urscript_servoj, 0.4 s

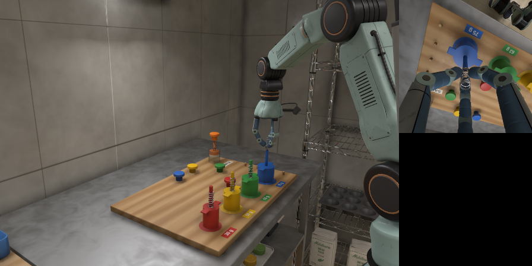R joints 30 10 98 6 63 -122, 394 -221 163, -1 0 -100, 0 100 0, 10, tips 0 -14 146, 12 7 146, -10 5 146. Torso joints 160. Base. Camera -92 721 477, 62 -74 -26, -76 -64 0
servoj([0.5191, 0.1803, 1.7104, 0.1025, 1.0925, -2.1339])
rq_move(236)
set_thumb([0.000, -0.014, 0.146])
set_index([0.012, 0.007, 0.146])
set_middle([-0.010, 0.005, 0.146])
set_torso([0.160])
set_base([0.000, 0.000, 0.0000])

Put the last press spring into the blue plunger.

servoj([0.5157, 0.1885, 1.7206, 0.1030, 1.0737, -2.1327])
rq_move(255)
set_thumb([0.000, -0.008, 0.144])
set_index([0.004, 0.001, 0.142])
set_middle([-0.004, 0.002, 0.143])
